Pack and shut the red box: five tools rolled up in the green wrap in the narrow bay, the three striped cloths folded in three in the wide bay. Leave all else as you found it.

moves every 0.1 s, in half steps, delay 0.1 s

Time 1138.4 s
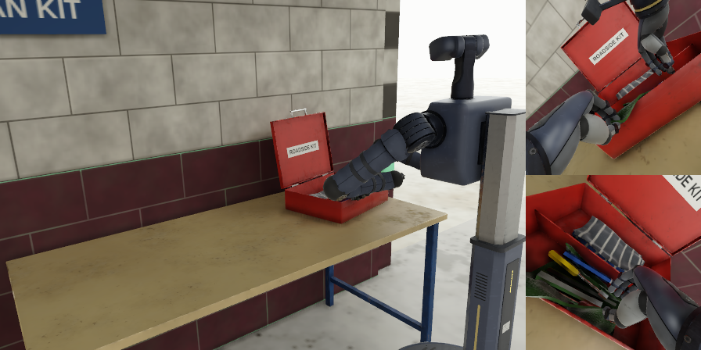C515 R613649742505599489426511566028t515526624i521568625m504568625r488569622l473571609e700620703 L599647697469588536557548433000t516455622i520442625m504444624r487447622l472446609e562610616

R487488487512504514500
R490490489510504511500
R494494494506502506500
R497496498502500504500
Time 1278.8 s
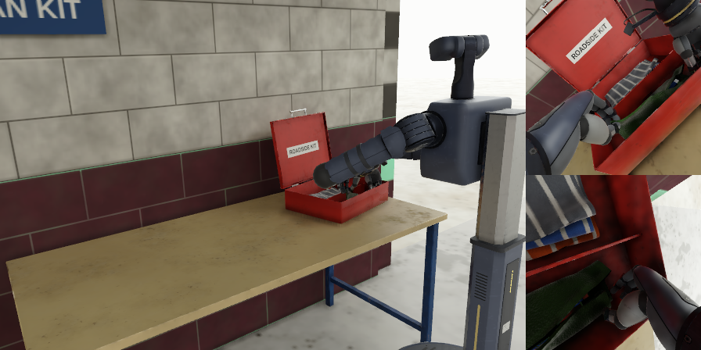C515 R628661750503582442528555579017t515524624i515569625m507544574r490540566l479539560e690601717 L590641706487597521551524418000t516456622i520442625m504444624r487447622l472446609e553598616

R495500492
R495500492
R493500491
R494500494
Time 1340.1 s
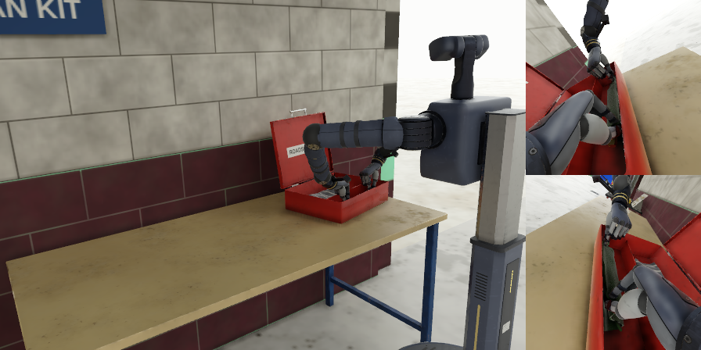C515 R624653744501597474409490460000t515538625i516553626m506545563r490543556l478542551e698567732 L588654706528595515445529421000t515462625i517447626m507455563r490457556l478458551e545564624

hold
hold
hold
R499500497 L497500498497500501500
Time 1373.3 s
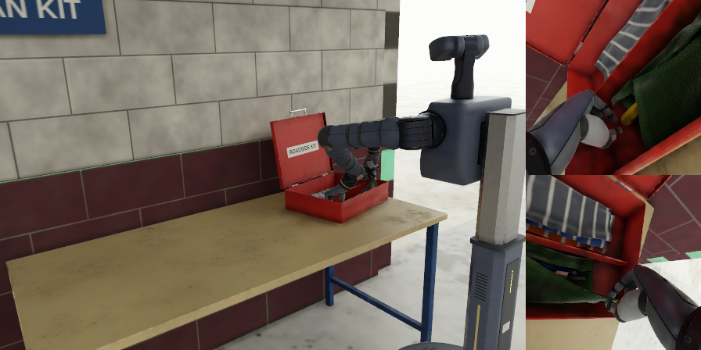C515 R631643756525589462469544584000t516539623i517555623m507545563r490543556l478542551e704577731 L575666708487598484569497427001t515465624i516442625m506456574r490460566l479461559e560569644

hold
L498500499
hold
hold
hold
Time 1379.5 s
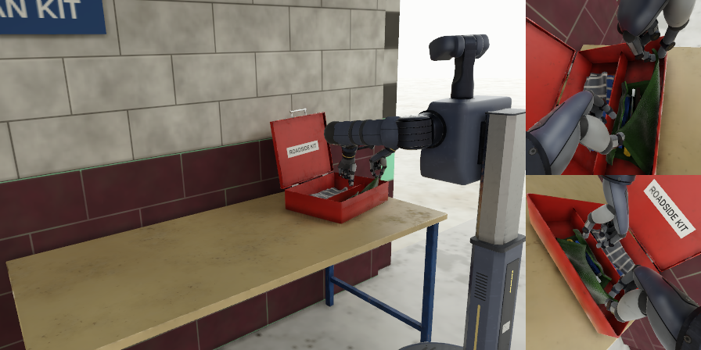C515 R634637749505600498405505532000t517540623i517556624m507545563r490543556l478542551e733576728 L599641734500596473498473404017t515476624i515431625m507456575r490460566l478461560e567566651

L523510516495510501500
L523512516496510500500
L523512516496510500500
L522512518496512502500
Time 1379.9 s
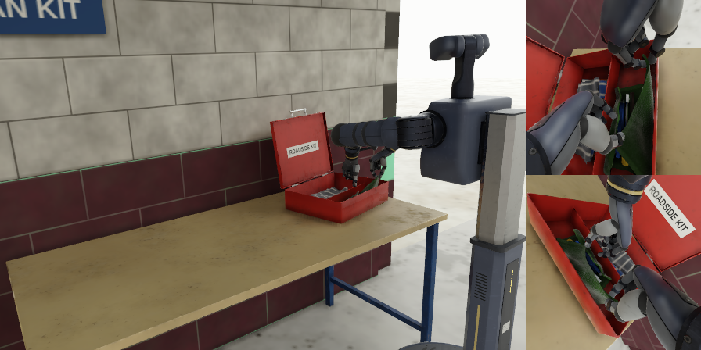C515 R634637749505600498405505532000t517540623i517556624m507545563r490543556l478542551e733576728 L604643737498595470491470405017t515476624i515431625m507456575r490460566l478461560e574569656

L522512518496512502500e540524519
L524512514496510500500e539528516
L521516508496506500500e533526510
L516518500497504501500e521524503
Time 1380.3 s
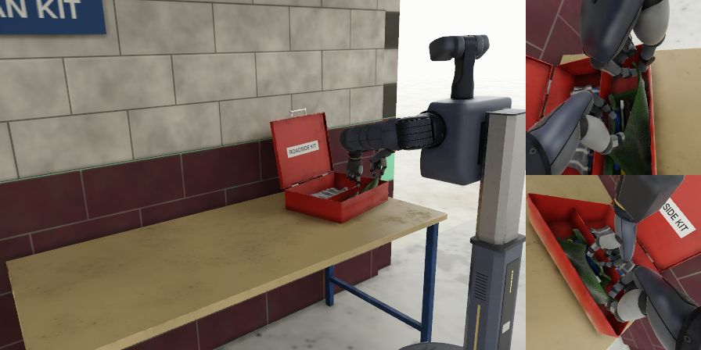C515 R634637749505600498405505532000t517540623i517556624m507545563r490543556l478542551e733576728 L609646741494594467483466407017t515476624i515431625m507456575r490460566l478461560e583574660

L514522492e507518497
L512522488e497518493
L506520485e490520489
L503516483e487518487
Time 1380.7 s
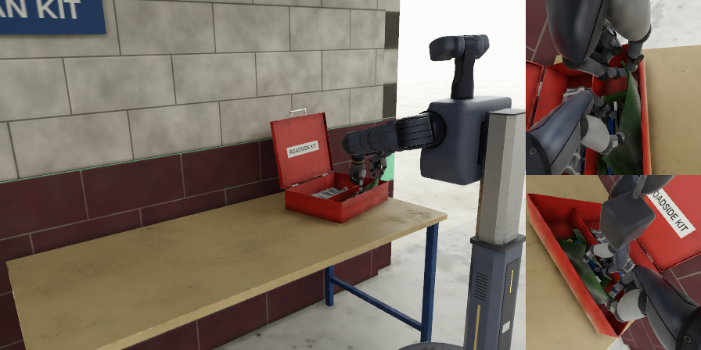C515 R634637749505600498405505532000t517540623i517556624m507545563r490543556l478542551e733576728 L612651739494594466482465408017t515476624i515431625m507456575r490460566l478461560e586578660

L501510487
L502508489
hold
hold
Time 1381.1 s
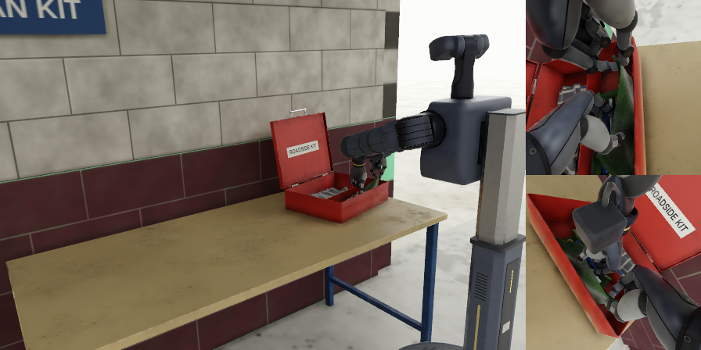C515 R634637749505600498405505532000t517540623i517556624m507545563r490543556l478542551e733576728 L612653736494594466482465408017t515476624i515431625m507456575r490460566l478461560e583581658

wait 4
L500498500
hold
hold
hold
Lt500496500i500505500
hold
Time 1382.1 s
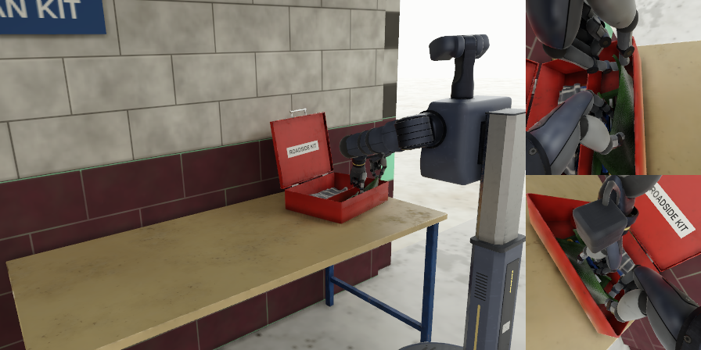C515 R634637749505600498405505532000t517540623i517556624m507545563r490543556l478542551e733576728 L612653737494594466482465408017t515476624i515431625m507456575r490460566l478461560e583581658

Lt500496500i500505500
Lt500496500i500505500
Li500505500
Lt500497500i501505500
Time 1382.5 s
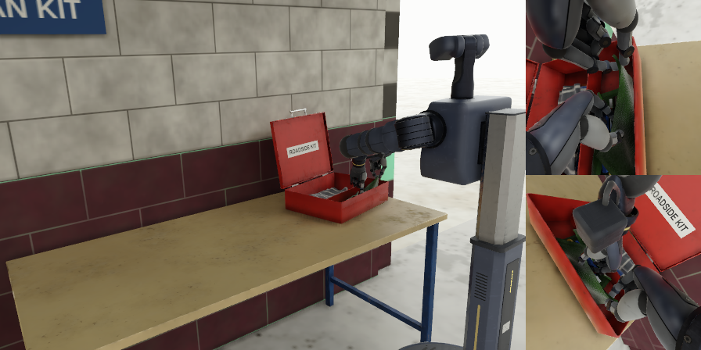C515 R634637749505600498405505532000t517540623i517556624m507545563r490543556l478542551e733576728 L612653737494594466482465408008t515470624i515438626m507456575r490460566l478461560e583581658

Lt500497500i501505500
Lt500496500i501505500
Lt499496500i500505500
Lt499496500i500505500
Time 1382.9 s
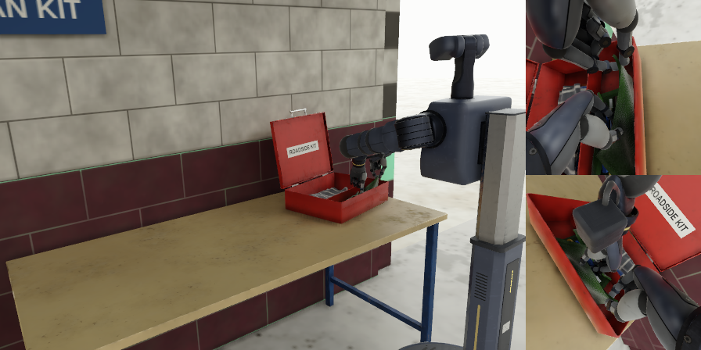C515 R634637749505600498405505532000t517540623i517556624m507545563r490543556l478542551e733576728 L612653737494594466482465408001t516466624i516444626m507456575r490460566l478461560e583581658

Lt500496500i501505499
Ri502487495 Lt500496500i501506499
Lt500495500i501506499
Lt500494500
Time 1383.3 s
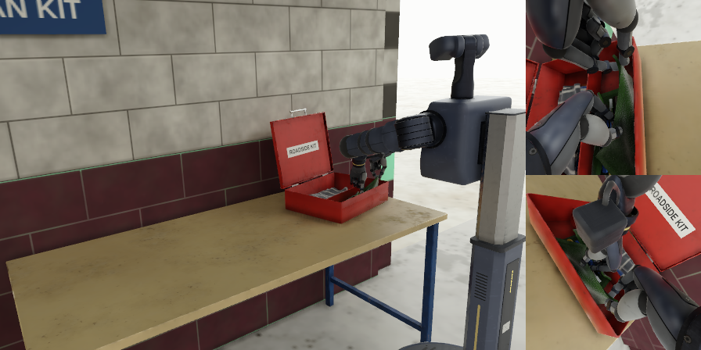C515 R634637749505600498405505532000t517540623i517556624m507545563r490543556l478542551e733576728 L612653737494594466482465408000t515464625i517447626m507456575r490460566l478461560e583581658

Lt500492499i500503499
Ri501486495 Lt500490497i501510497m500500499r500500499l501500499
Lt502483494i503517494m500500497r500500497l501500497
Rt500514495 Lt502477491i504523490
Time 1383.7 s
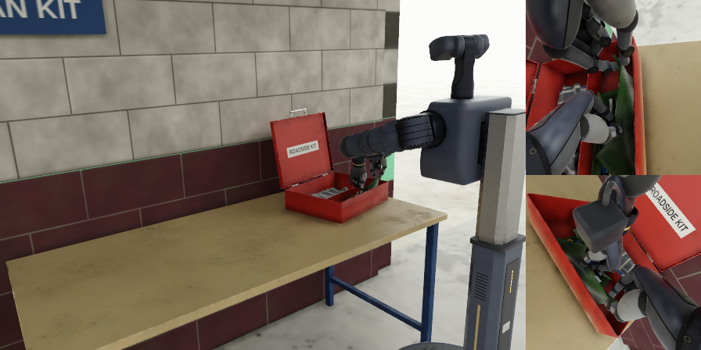C515 R634637749505600498405505532000t517540623i517555624m507545563r490543556l478542551e733576728 L612653737494594466482465408000t515463626i516447626m507456574r490460566l479461559e583581658

Lm500500497r500500497l501500497
Rt500515494 Lm500500497r500500497l501499497
Ri502486494 Lm500500497r500500497
Rt500515494 Lm500500497r500500497l500500498
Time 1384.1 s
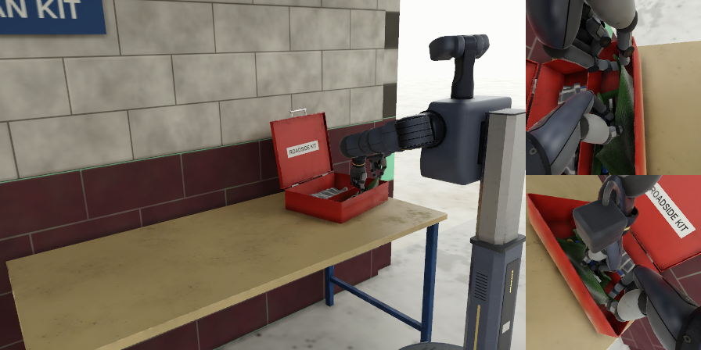C515 R634637749505600498405505532000t517540623i516555624m507545562r490543556l478542551e733576728 L612653737494594466482465408000t516462625i517448626m507456570r490460561l479460555e583581658

Lm500500497r500499497l500500498
Ri503486494 Lm500500497l500500498
Lm500500497r500499498l500499498
Lm500500497r500499498
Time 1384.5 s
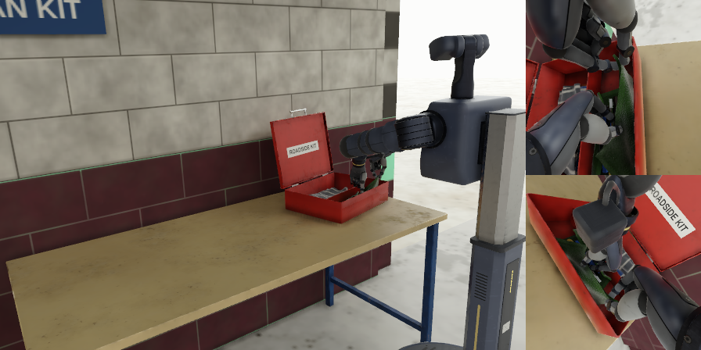C515 R634637749505600498405505532000t517540623i517555624m507545562r490543556l478542551e733576728 L612653737494594466482465408000t516462625i517448626m507456566r490459558l479460553e583581658

Ll500499499
R501500498501494503500 L499496497503500499500m500499498r500499499l500499499
R501500498500484504500 L499490495507500500500r499499499
R504498498501478505500 L497486493510500499500r499499499
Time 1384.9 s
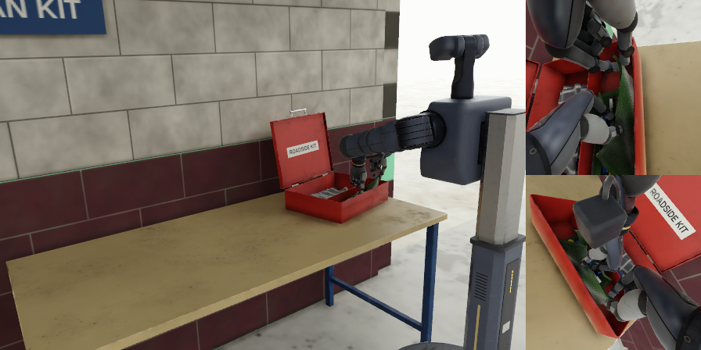C515 R635637749504600498404504528000t517540623i518555624m507545562r490543556l478542551e733576728 L612652736494594467482467407000t516462625i517448626m507455563r490458556l478459551e582581657

R504498498501478505500 L498486492508500498500r500499499
R504500498500478507500 L500488493508500498500
R503500499500476507500 L500488493511500497500
R503500499500476507500 L500486493511500497500
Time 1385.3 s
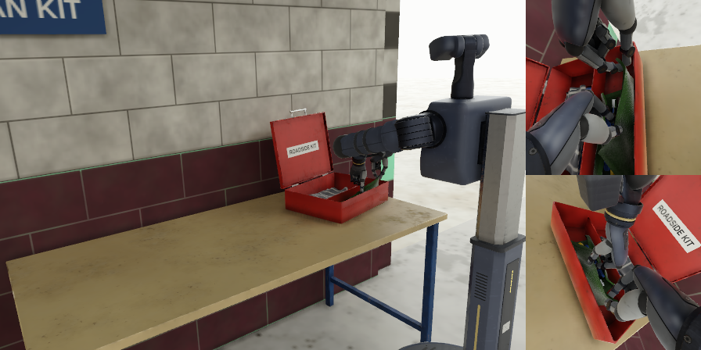C515 R635637749499600499401499512000t518540623i518555624m507545562r490543556l478542551e735576728 L611650735495597474482474405000t516462625i517448626m507455562r490457556l478459551e576580654

R503498499500478507500 L501486491508500498500
R504498498500482507500 L499486490510498499500
R505500496499488509500 L501486487515494498500
R505502496499492509500 L500486484520492498500
